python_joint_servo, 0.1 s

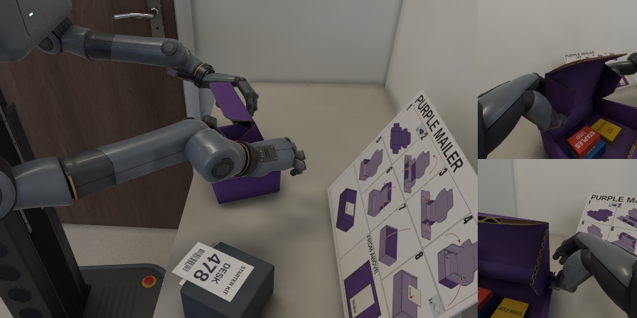R joints -2 19 -30 100 23 -27 29, 544 -56 870, 18 57 -80, 96 8 27, 36, tips 17 20 124, 26 73 125, 6 73 125, -15 74 121. L joints -21 22 -17 116 61 -23 -18, 473 119 894, 33 -62 -71, -87 10 -49, 27, tips 16 -26 124, 26 -71 125, 6 -66 125, -14 -62 121. Torso joints 769. Base. Camera 445 -754 1394, 2 81 -59, 100 -4 -2
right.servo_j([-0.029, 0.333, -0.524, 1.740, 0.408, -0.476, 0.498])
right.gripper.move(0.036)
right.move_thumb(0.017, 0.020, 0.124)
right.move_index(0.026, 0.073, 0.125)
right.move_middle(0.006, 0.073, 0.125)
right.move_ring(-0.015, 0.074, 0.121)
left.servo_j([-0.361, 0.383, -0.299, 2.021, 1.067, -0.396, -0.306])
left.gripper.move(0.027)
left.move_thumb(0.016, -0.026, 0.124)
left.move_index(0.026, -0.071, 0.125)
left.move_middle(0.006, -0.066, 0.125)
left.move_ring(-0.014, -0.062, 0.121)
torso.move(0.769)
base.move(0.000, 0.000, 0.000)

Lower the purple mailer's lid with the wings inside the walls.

right.servo_j([0.031, 0.413, -0.580, 1.718, 0.507, -0.469, 0.453])
right.gripper.move(0.042)
right.move_thumb(0.013, 0.015, 0.124)
right.move_index(0.026, 0.072, 0.125)
left.servo_j([-0.383, 0.293, -0.280, 2.043, 0.911, -0.473, -0.192])
left.move_thumb(0.016, -0.023, 0.124)
left.move_index(0.025, -0.063, 0.123)
left.move_middle(0.006, -0.070, 0.124)
left.move_ring(-0.015, -0.070, 0.121)
